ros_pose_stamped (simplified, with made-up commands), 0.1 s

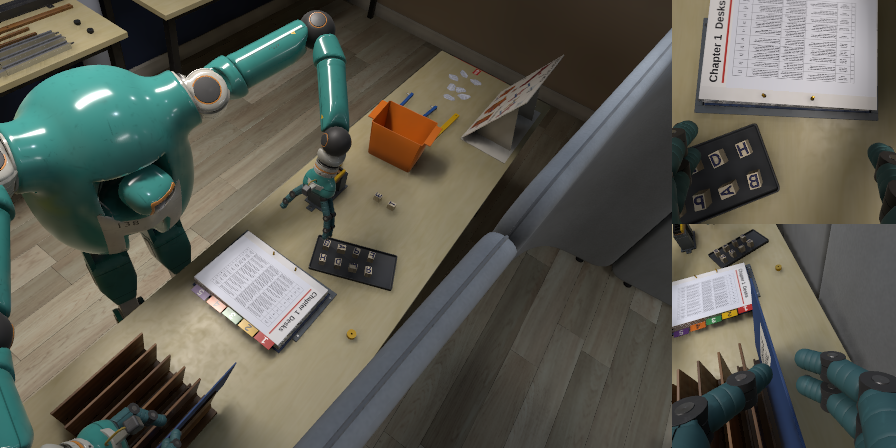R 621 -205 321, 0 68 -73, 100 -4 -5, 17, tips 0 -18 145, 12 16 146, -12 17 146. L 331 343 174, 9 -35 -93, -97 -22 -1, 126, tips 0 75 145, 12 -74 147, -12 -74 147. Base. Camera 870 -216 1152, -38 49 -78, 65 75 15
right_pose: {position: {x: 0.6211, y: -0.2049, z: 0.3208}, orientation: {x: -0.678, y: -0.637, z: -0.250, w: 0.269}}
right_gripper: {position: 0.0171}
right_thumb: {thumb_x: 0.0000, thumb_y: -0.0176, thumb_z: 0.1455}
right_index: {index_x: 0.0115, index_y: 0.0165, index_z: 0.1463}
right_middle: {middle_x: -0.0115, middle_y: 0.0168, middle_z: 0.1462}
left_pose: {position: {x: 0.3314, y: 0.3430, z: 0.1743}, orientation: {x: 0.768, y: -0.613, z: 0.149, w: 0.112}}
left_gripper: {position: 0.1261}
left_thumb: {thumb_x: 0.0000, thumb_y: 0.0751, thumb_z: 0.1454}
left_index: {index_x: 0.0115, index_y: -0.0740, index_z: 0.1466}
left_middle: {middle_x: -0.0115, middle_y: -0.0740, middle_z: 0.1466}
base: {forward: 0.0000, left: 0.0000, turn_left: 0.000}

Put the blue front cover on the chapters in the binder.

right_pose: {position: {x: 0.6211, y: -0.2049, z: 0.3168}, orientation: {x: -0.678, y: -0.636, z: -0.250, w: 0.269}}
right_gripper: {position: 0.0173}
right_thumb: {thumb_x: 0.0000, thumb_y: -0.0179, thumb_z: 0.1450}
right_index: {index_x: 0.0115, index_y: 0.0168, index_z: 0.1464}
right_middle: {middle_x: -0.0115, middle_y: 0.0169, middle_z: 0.1463}
left_pose: {position: {x: 0.3315, y: 0.3431, z: 0.1741}, orientation: {x: 0.768, y: -0.613, z: 0.149, w: 0.113}}
base: {forward: 0.0000, left: 0.0001, turn_left: 0.000}
